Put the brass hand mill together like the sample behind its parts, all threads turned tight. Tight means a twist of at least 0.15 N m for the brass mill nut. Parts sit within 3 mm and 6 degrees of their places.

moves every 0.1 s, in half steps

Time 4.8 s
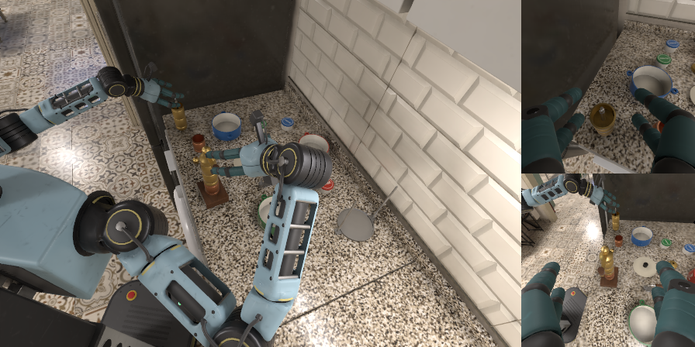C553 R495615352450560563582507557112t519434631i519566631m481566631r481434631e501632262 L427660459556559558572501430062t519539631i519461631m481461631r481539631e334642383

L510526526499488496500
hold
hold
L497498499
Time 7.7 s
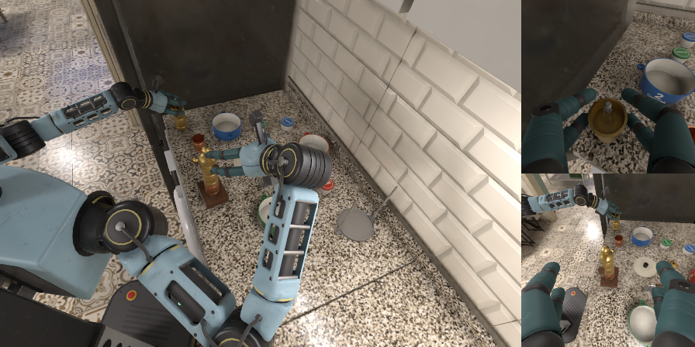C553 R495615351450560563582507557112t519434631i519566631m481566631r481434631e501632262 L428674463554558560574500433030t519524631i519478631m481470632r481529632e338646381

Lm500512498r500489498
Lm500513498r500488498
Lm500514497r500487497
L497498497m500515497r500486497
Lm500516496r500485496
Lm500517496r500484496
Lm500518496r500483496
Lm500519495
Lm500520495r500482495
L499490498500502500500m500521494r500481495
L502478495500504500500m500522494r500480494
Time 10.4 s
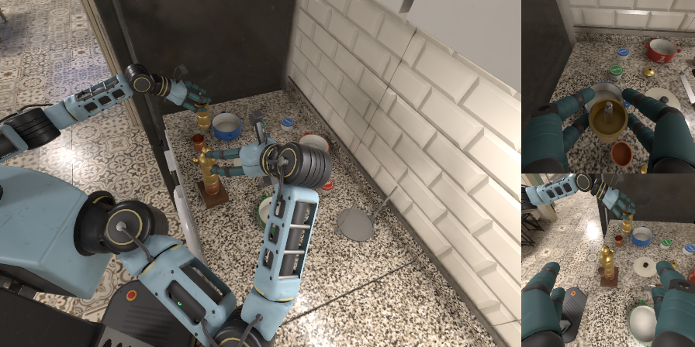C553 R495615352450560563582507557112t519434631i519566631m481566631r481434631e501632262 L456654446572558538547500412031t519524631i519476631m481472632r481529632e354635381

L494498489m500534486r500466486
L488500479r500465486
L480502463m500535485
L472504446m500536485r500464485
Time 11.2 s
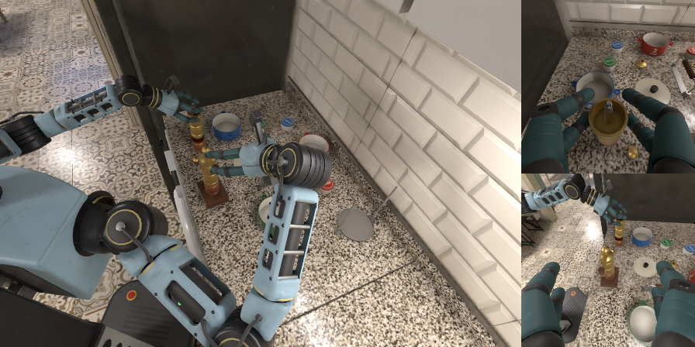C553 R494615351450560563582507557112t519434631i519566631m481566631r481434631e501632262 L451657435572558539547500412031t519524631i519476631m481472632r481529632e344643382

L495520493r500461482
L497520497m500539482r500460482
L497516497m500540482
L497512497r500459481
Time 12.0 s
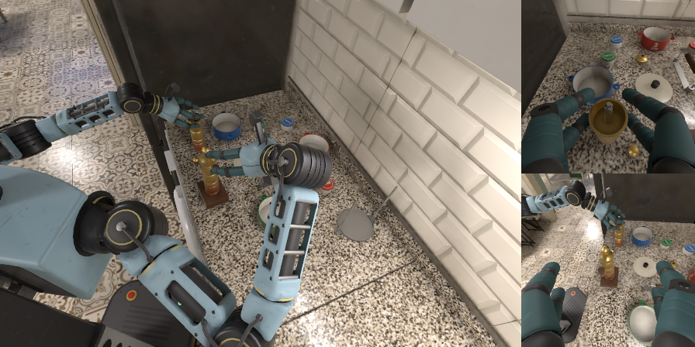C553 R495615351450560563582507557112t519434631i519566631m481566631r481434631e501632262 L451662434572558538547500412031t519524631i519476631m481472632r481529632e343645381

Lt500513500i500486500m500530487r500469487
Lt500525500i500475500m500518494r500481494
Lm500515495r500485495
Lm500511497r500488497
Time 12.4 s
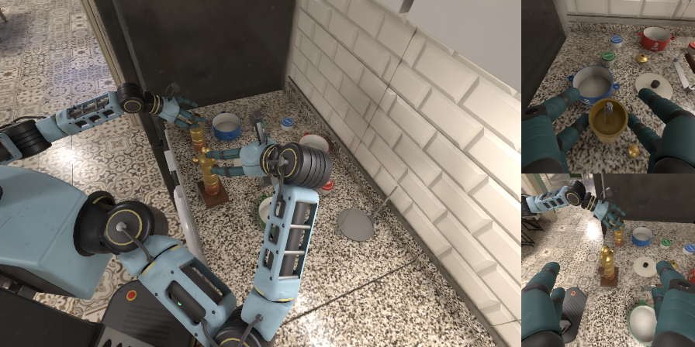C553 R495615352450560563582507557112t519434631i519566631m481566631r481434631e501632262 L451662434572558538547500412074t519546631i519456631m481471631r481530631e343645381

Lm500508498r500491498
Lt500501500m500504499r500494498
Li500499500m500501499r500498499
Lm500497500r500501499
Lm500494500r500505500
Lm500491500r500508500
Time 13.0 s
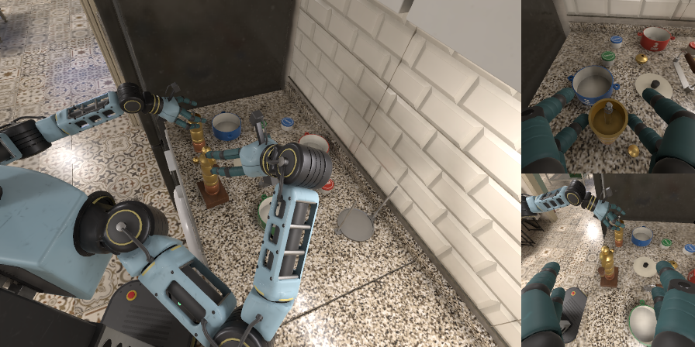C553 R495615351450560563582507557112t519434631i519566631m481566631r481434631e501632262 L451662434572558538547500412081t519549631i519452631m481468631r481532631e343645381

Lm500487500r500512500
Lm500487500r500513500
Lm500490500r500511500
Lm500494500
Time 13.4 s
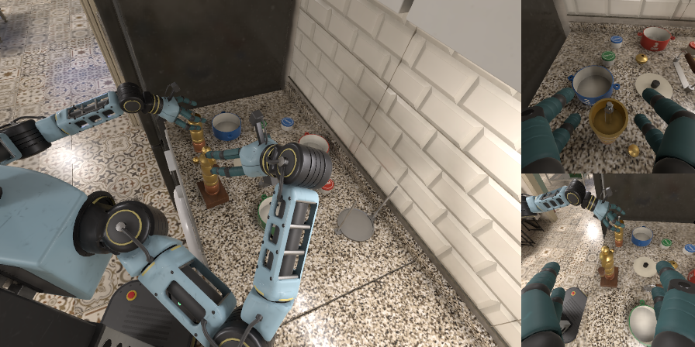C553 R495615351450560563582507557112t519434631i519566631m481566631r481434631e501632262 L451662434572558538547500412081t519549631i519452631m481455631r481544631e343645381

Lr500504500
hold
Lm500499500
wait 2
R512494515500504500500t500512500i500488500m500488500r500512500 L497490497
R529490534497508499500 L497480497
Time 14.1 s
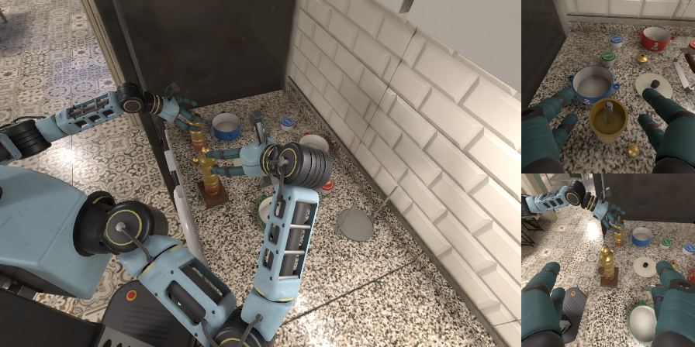C553 R495615352451560563582507557112t519436631i519564632m481564632r481436631e502632262 L451662434572558538547500412081t519549631i519452631m481452631r481548631e343645381

R548500561497516497500t500511500i500489500m500489500r500511500 L497466499
R556516584495522498500t500510499i500490499m500490499r500510499 L498454501t500495500i500506500m500505500r500495500
R556542601495528498500t500511500i500490500m500490500r500510500 L499444498e506468511
R548562610494532496500t500511500i500489500m500489500r500511500 L499438496t500495500r500495500
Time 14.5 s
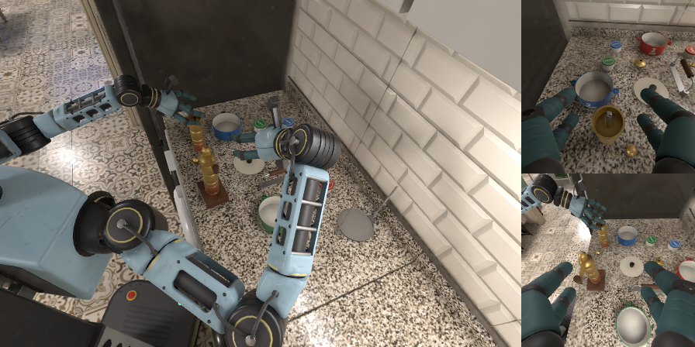C553 R505618366458562566588509547082t519452631i519550631m481550631r481450631e507626269 L451655434572558538547500412074t519545631i519455631m481455631r481545631e344642382

R539580614494536494500t500502500i500496500m500496500r500504500 L497434497t500497500i500505500m500504500r500495500
R531590610494536494500t500512499i500482499m500482499r500518499 L497436497t500491500i500514500m500514500r500486500
R523596604494538494500t500503500i500496500m500496500r500504500e521482548 L497458499t500496500i500505500m500505500r500495500
R518600598494538496500t500503500i500496500m500496500r500504500e522486549 L497484499t500501500i500498500m500499500r500502500
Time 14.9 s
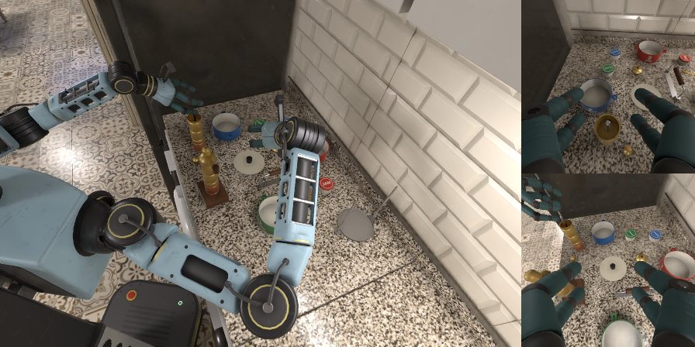C553 R511633386474567570596508528059t519462631i519537631m481537631r481463631e512622276 L451644434572558538547500412058t519538631i519464631m481464631r481536631e344637384

R509600590494538496500t500498500i500503500m500503500r500497500e522486554 Lt500504500
R505600585494536494500e522486560
R510596588494536494500t500499500e523490575
R521594592494536494500
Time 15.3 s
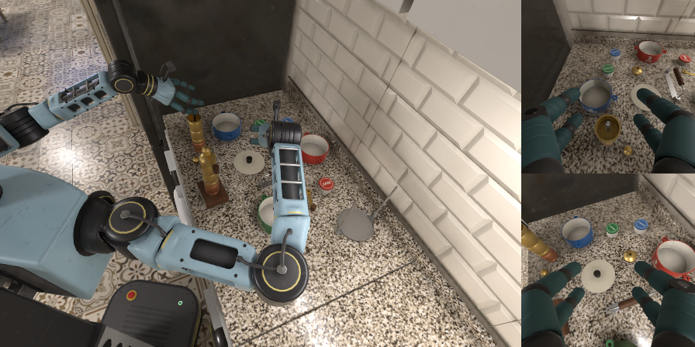C553 R514651402491571570600507506063t519460631i519539631m481539631r481461631e515619287 L451645434572558538547500412067t519542631i519459631m481459631r481542631e344637384

R529592598494536496500
R534594600492536496500
R535594602494536494500
R534592600494536494500
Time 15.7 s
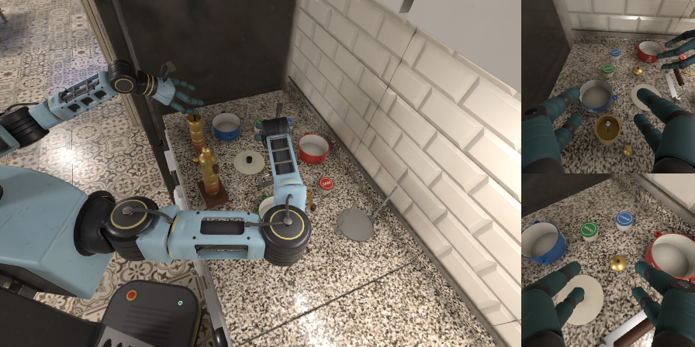C553 R520668420507574567599504485064t519460631i519540631m481540631r481460631e518620307 L451645434572558538547500412067t519542631i519459631m481459631r481542631e344637384

R531582591494534494500
R527570582494530496500e475520613
R521554565496524495500e473516591
R515538548499518496500e476512568
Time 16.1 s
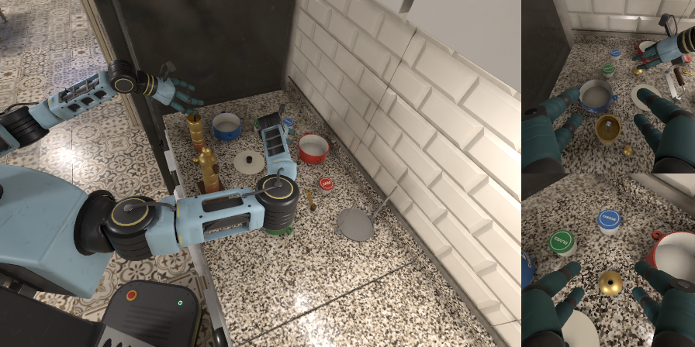C553 R526682436520577561594501467064t519460631i519540631m481540631r481460631e514624326 L451645434572558538547500412067t519542631i519459631m481459631r481542631e344637384

R507522525
hold
R500500500
hold
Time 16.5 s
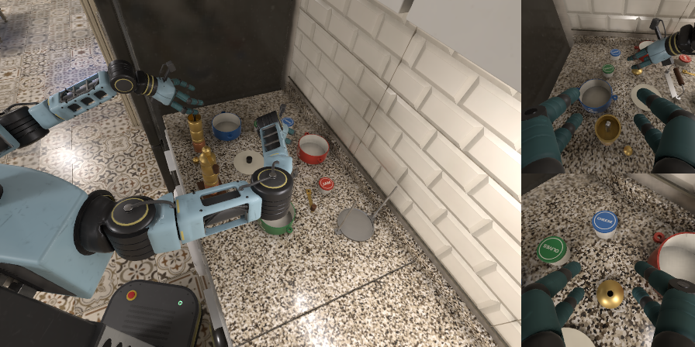C553 R527685439524577560593500463064t519460631i519540631m481540631r481460631e512625331 L451645434572558538547500412067t519542631i519459631m481459631r481542631e344637384

hold
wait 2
R495496498
hold
hold
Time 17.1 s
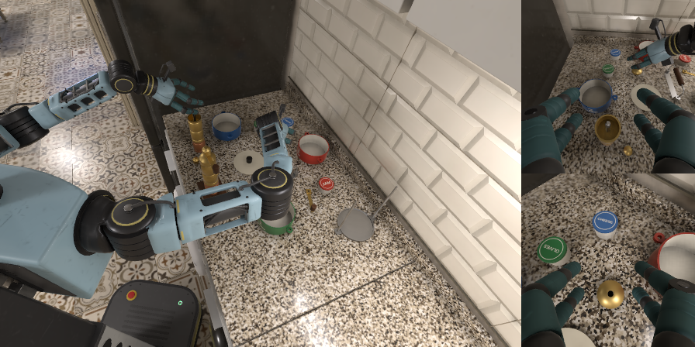C553 R527685439524577560593500463064t519460631i519540631m481540631r481460631e512625331 L451645434572558538547500412067t519542631i519459631m481459631r481542631e344637384

R497496497
hold
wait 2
R499512498500502500500
R501526497
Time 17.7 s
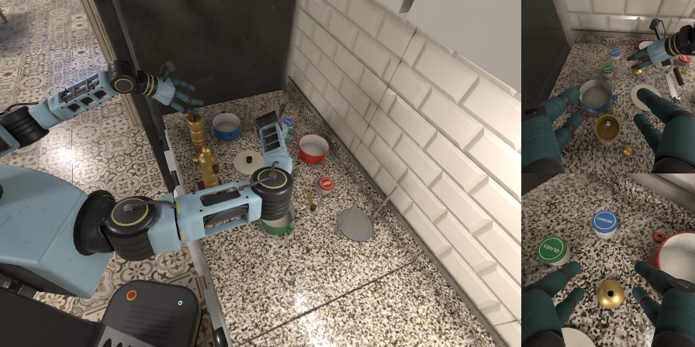C553 R527686439524577560593500462064t519460631i519540631m481540631r481460631e512625331 L451645434572558538547500412067t519542631i519459631m481459631r481542631e344637384

R501542497
R503548497
R501548497
R499538498
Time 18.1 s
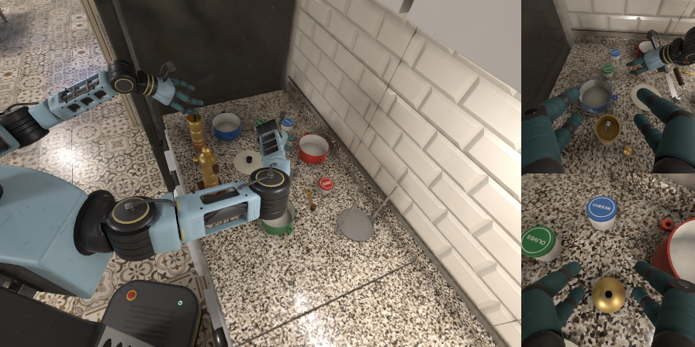C553 R528694439524577559592500462064t519460631i519540631m481540631r481460631e511628333 L451645434572558538547500412067t519542631i519459631m481459631r481542631e344637384

R497522497
R499508496
hold
Rt500506500i500494500m500494500r500506500
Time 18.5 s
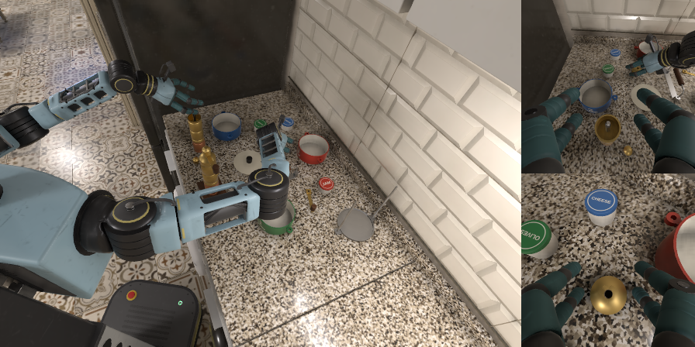C553 R528697439524577560593500462064t519460631i519540631m481540631r481460631e511629333 L451645434572558538547500412067t519542631i519459631m481459631r481542631e344637384

Rt500512500i500488500m500488500r500512500
Rt500512500
Rt500507499i500489498m500489498r500511498
Rt500503500i500496500m500496500r500504500
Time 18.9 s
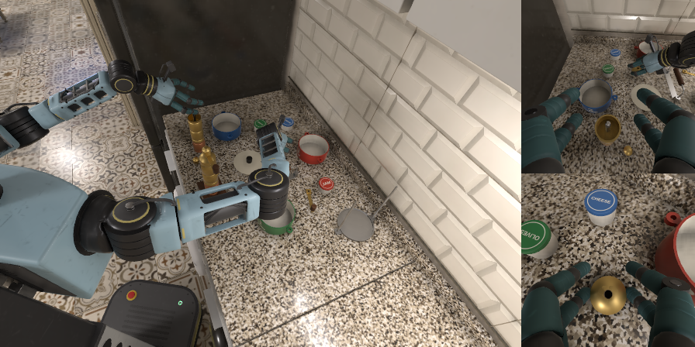C553 R528697439524577559593500462040t519472631i519527631m481530631r481470631e511629333 L451645434572558538547500412067t519542631i519459631m481459631r481542631e344637384

Rt500507498i500489497m500488497r500512497
Rt500514496i500480494m500477493r500523493
Rt500499501i500502501m500498500r500502500
Ri500508502
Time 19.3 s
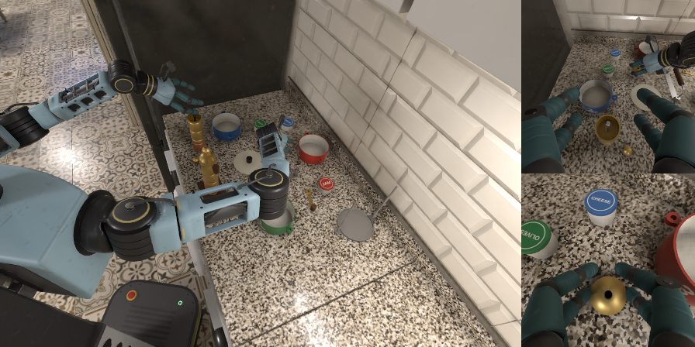C553 R528697439524577560593500462024t519478630i519518629m481529631r481471631e511629333 L451645434572558538547500412067t519542631i519459631m481459631r481542631e344637384

Rt500492502m500498500r500502500
hold
Rt500499500m500496500r500504500
R497496499i500501500 L495498498
R497486499m500495499r500505499 L487490498
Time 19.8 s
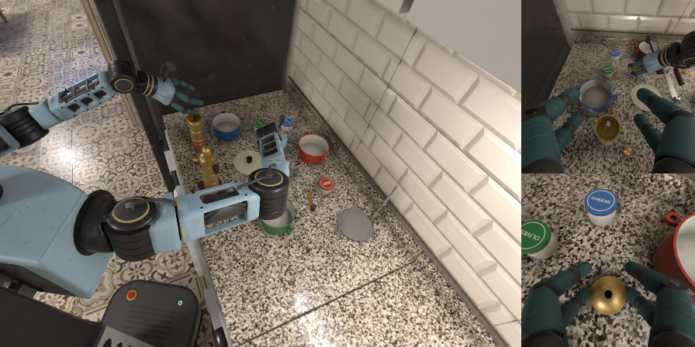C553 R528697439524577560593500462039t519473631i519527631m481530632r481470632e511629333 L451645434572558538547500412067t519542631i519459631m481459631r481542631e344637384

R497470499m500495499 L475484501
R497448497r500506499 L453478504
R497430497m500494499 L432480505
R495418498r500506499 L409486507
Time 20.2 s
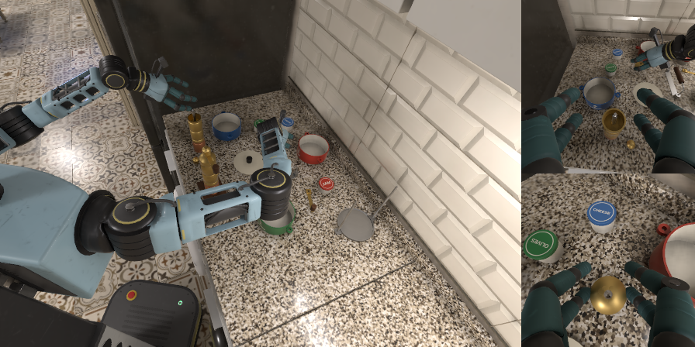C553 R528689439524577560592500462039t519472631i519527631m481530631r481470631e512627332 L444642435572558538547500412067t519542631i519459631m481459631r481542631e339637384

R495420498r500507499 L397496510e417512500
R497444497m500493499 L400506511
L410514509
Rr500508499 L432518505
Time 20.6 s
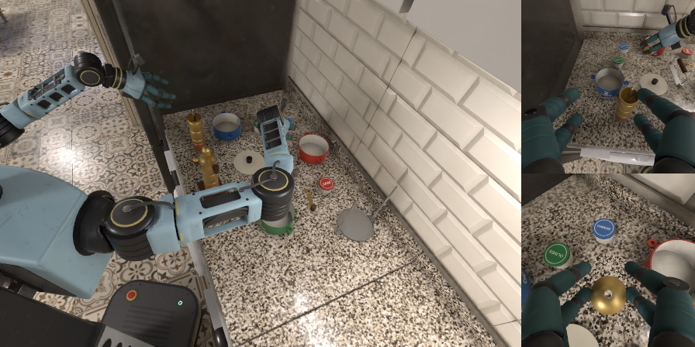C553 R528679439524577560593500462039t519472631i519527631m481529631r481471631e513624330 L427642437572558539547500412067t519542631i519458631m481459631r481542631e324640384

Rm500492498 L452516502
L473510501
Rr500508498
R497498499m500491498r500509498
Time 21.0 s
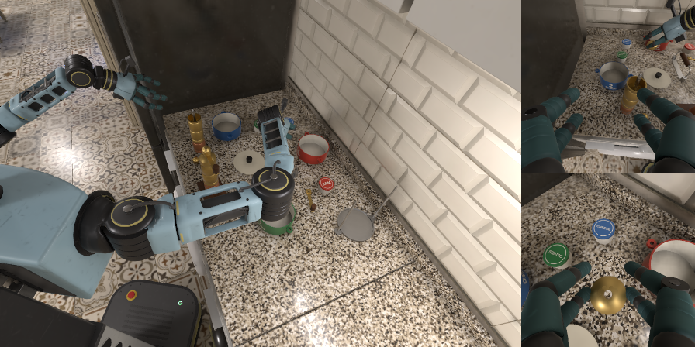C553 R528679439524577560593500462039t519472631i519527631m481529631r481471632e513624330 L421645438572558538547500412067t519542631i519458631m481458631r481542631e319642382

hold
hold
Rr500510498
R497492497m500490498e498488507 L497494497e503492501
R497482497e498478507 L497484497e500482500
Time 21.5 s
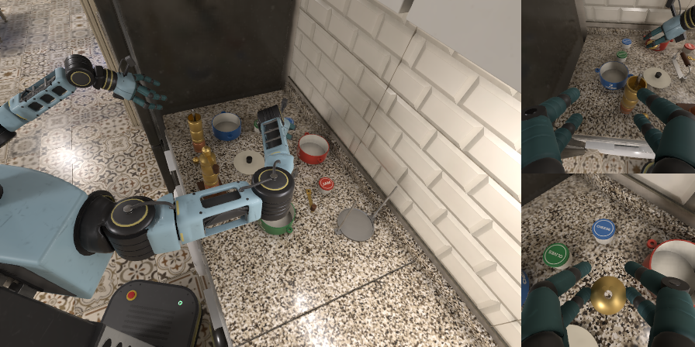C553 R528679439524577559593500462039t519472631i519527631m481529631r481471631e513624330 L421644438572558538547500412067t519542631i519458631m481458631r481542631e319642382

R497466497e498466505 L497470497e502468499
R497454497m500489498r500511497e498458505 L497456497e503456501
R499442496e498452505 L497444497e505448502
R499436498e498448505 L497436497e505444502
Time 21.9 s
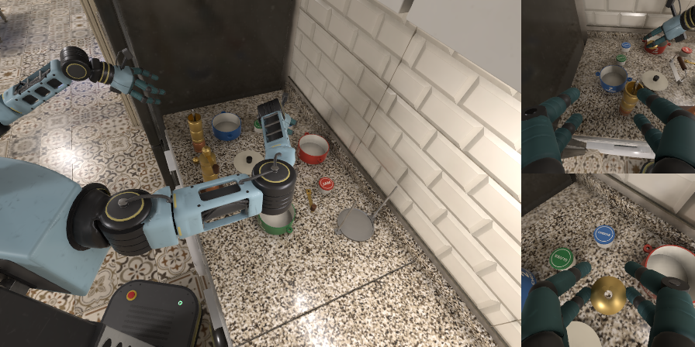C553 R528672439524577560592500462039t519472631i519527631m481529631r481471631e513616330 L421638438572558538547500412067t519542631i519458631m481458631r481542631e319635382

R497434499m500488498r500511497e498446505 L497436499e505442502
R497438499e498444505 L497438499e505442502
R497442497e498446505 L497444499e503444501
R497444497r500512498e498446505 L497446497e503446501
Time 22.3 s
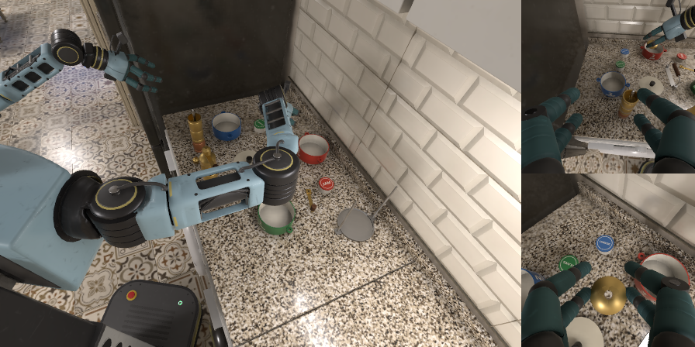C553 R528661439524577560593500462039t519472631i519527631m481529631r481471631e513607330 L421627438572558538547500412067t519542631i519458631m481458631r481542631e319624382

R497446497m500487497e498448505 L497446497e503448501
R497448497e498452505 L497450497e503450501
R497450497r500513497e498454505 L497450497e504450501
R497446497m500486497e498450505 L497448499e504448501
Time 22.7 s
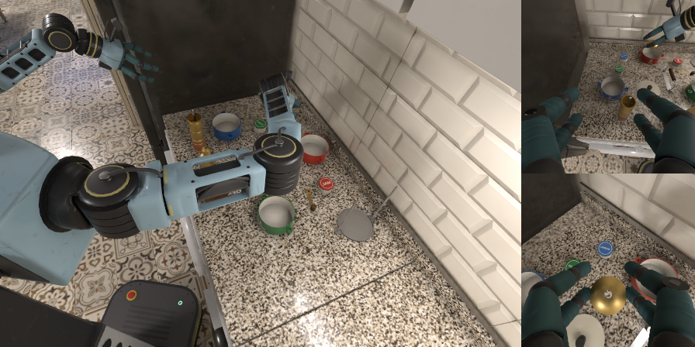C553 R528652439524577560592500462039t519472631i519527631m481529631r481471631e513598330 L421618438572558538547500412067t519542631i519458631m481458631r481542631e319615382

R497444497e498446505 L497444499e504446501
R497444499e498446507 L497446497e503446501
R497448497r500514497e498450507 L497448497e503450501
R497450497m500486497e498454507 L497452497e503452501
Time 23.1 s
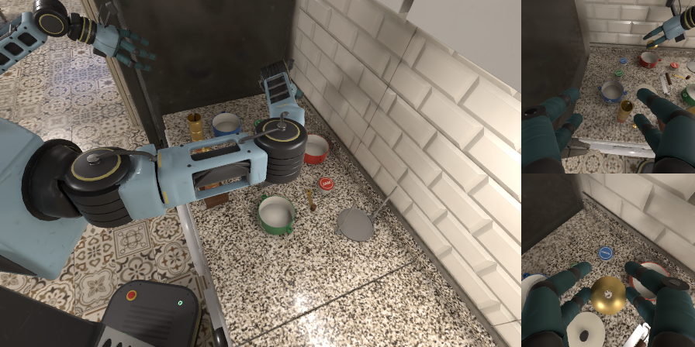C553 R528643439524577560592500462039t519472631i519527631m481529631r481471631e513588330 L421608438572558538547500412067t519542631i519458631m481458631r481542631e319606382

R497452497e498456505 L497452497e504454501
R497456499m500485497e496456508 L497458497e502454499
R497468497r500515497e496462508 L497468497e501462497
R497482497
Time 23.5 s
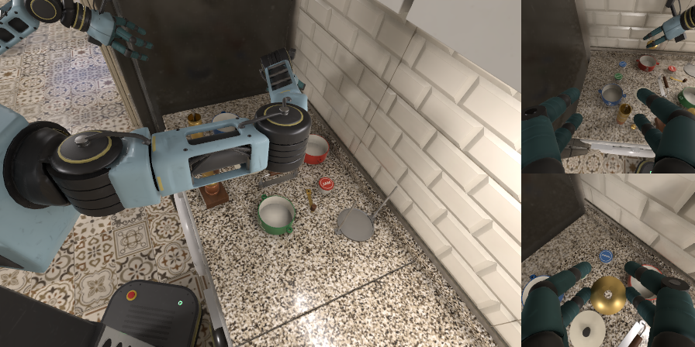C553 R528636439524577559592500462039t519472631i519527631m481529631r481471631e513580330 L421601438572558538547500412067t519542631i519458631m481458631r481542631e319598382

Rm500485496
hold
Rm500484496r500516496
hold
hold
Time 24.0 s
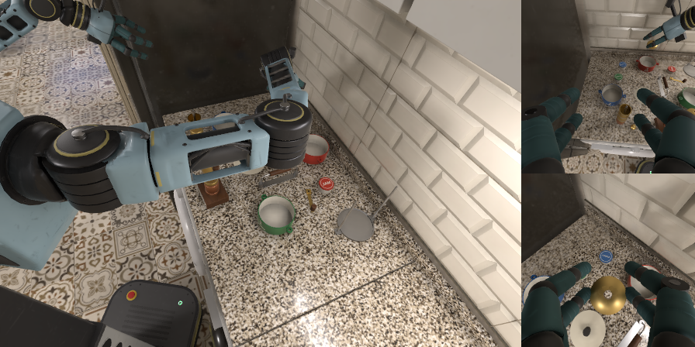C553 R528635439524577559593500462039t519472631i519527631m481528631r481471631e513579330 L421601438572558538547500412067t519542631i519458631m481458631r481542631e319597382

R485490493499496498500r500517496
R469486490499492498500
R443486484500484500500m500484496
R421488482500478500500
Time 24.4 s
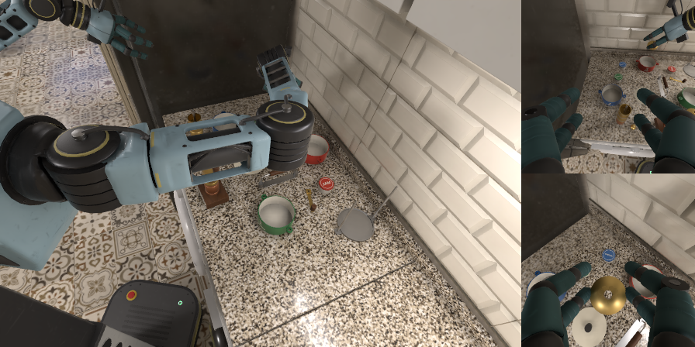C553 R524634438522577560594500466039t519472631i519528631m481528631r481471631e513579328 L421600438572558538547500412067t519542631i519458631m481458631r481542631e319597382

R398494475500472500500r500518496
R382498473500466500500m500483496
R371504468500464500500
R365510468500462500500m500483495r500518495
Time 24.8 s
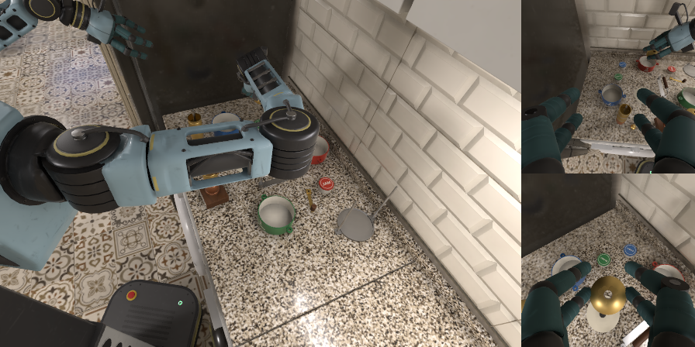C553 R505633434511576564599499484039t519472631i519528631m481528631r481471631e515579324 L421600438572558538547500412067t519542631i519458631m481458631r481542631e319597382

R365514468498462501500
R365516468499460503500r500519495
R368520469499460503500e495500517
R370522468498462501500m500482495
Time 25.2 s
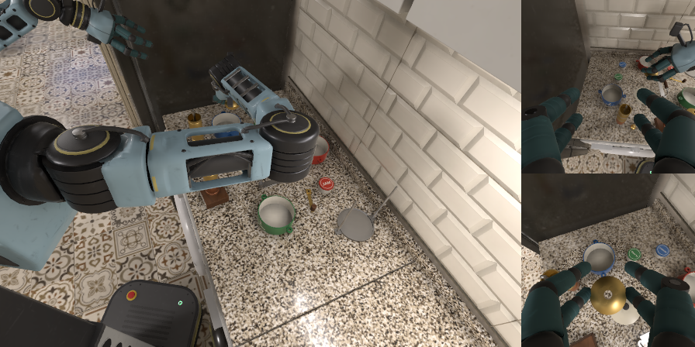C553 R481636428496577564600499507039t519472631i519528631m481528631r481471631e515579324 L421600438572558538547500412067t519542631i519458631m481458631r481542631e319597382

R382520473500466500500
R398520475500470500500
R420516480501476502500r500520494
R441512485501482502500
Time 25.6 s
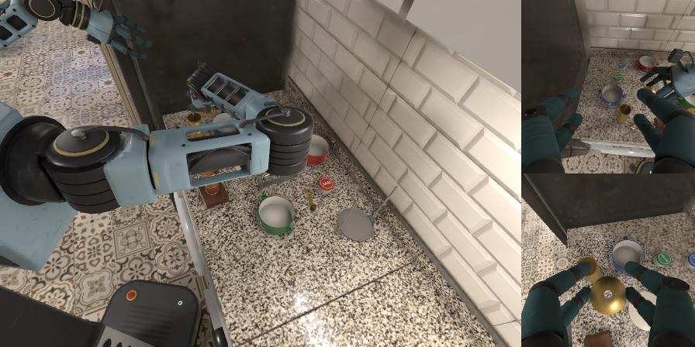C553 R462640424484576562597499526039t519472631i519528631m481528631r481471631e513580328 L421600438572558538547500412067t519542631i519458631m481458631r481542631e319597382

R467506491
R483502493498496501500m500481495
Rr500520494
hold
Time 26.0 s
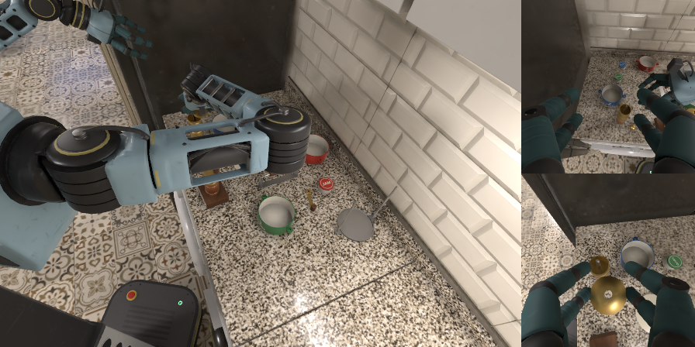C553 R458641423481577561595500530039t519472631i519528631m481529631r481472631e513581329 L421600438572558538547500412067t519542631i519458631m481458631r481542631e319597382

hold
R490500512
R478504527m500480495r500521494
R463506545
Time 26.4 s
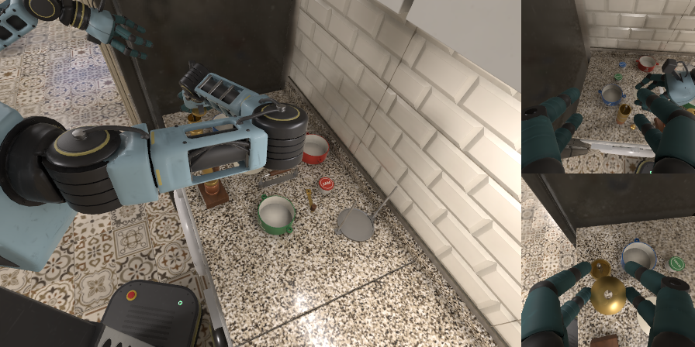C553 R456642426481577561595500530039t519472631i519528631m481529631r481472631e512581332 L421600438572558538547500412067t519542631i519458631m481458631r481542631e319597382

R455510557
R457514552m500480494
R466518540
R482520519502500499500m500479494r500521493
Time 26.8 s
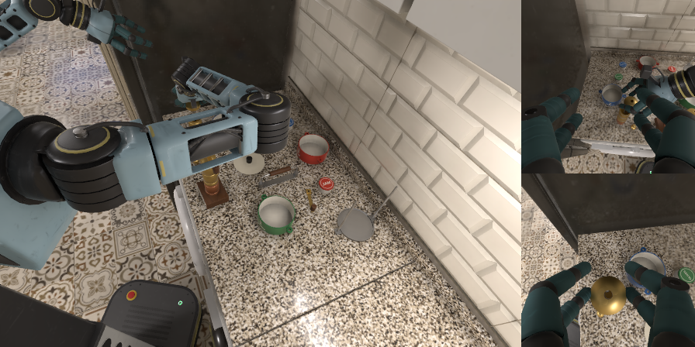C553 R450645435481577561595500530039t519472631i519528631m481529631r481472631e506584342 L421601438572558538547500412067t519542631i519458631m481458631r481542631e319597382

R491520505
R499520496
R499520496r500521493
R499522498r500522493
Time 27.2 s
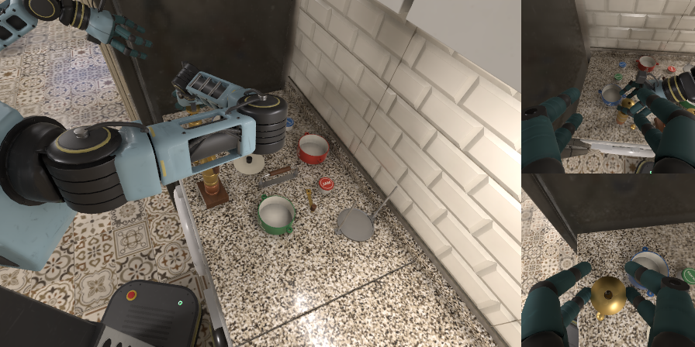C553 R449649435481577561595500530039t519472631i519528631m481529631r481472631e505586343 L421600438572558538547500412067t519542631i519458631m481458631r481542631e319597382

R497524499m500478494
R497524499
R499522496
R499522496
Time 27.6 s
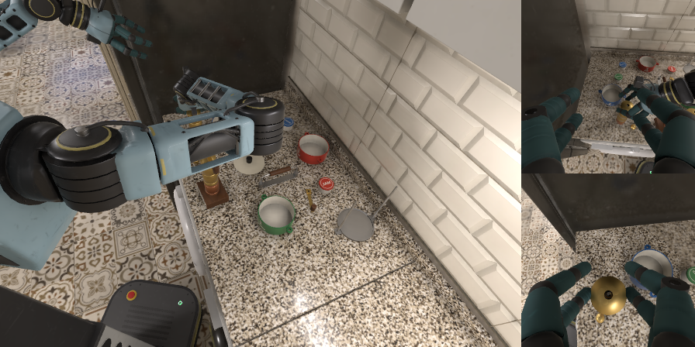C553 R449653436481577561595500530039t519472631i519528631m481529631r481472631e504588344 L421600438572558538547500412067t519542631i519458631m481458631r481542631e319597382

R499520496m500478493
R499518496m500477493
R499516496
R499514496
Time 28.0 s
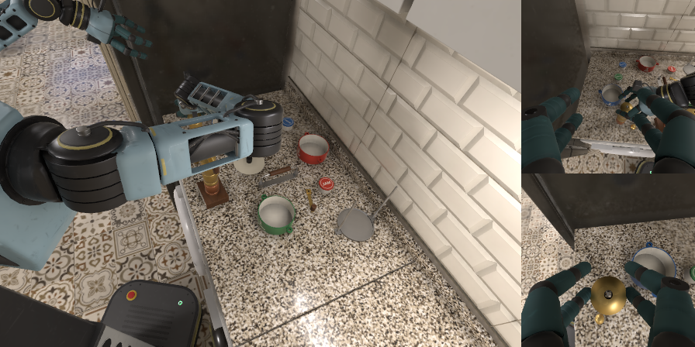C553 R449657436481577561595500530039t519472631i519528631m481529631r481472631e504589344 L421600438572558538547500412067t519542631i519458631m481458631r481542631e319597382

R499510498r500523493
hold
Rm500476493
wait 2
R497498497
Rt500497500i500503500m500478493r500521494
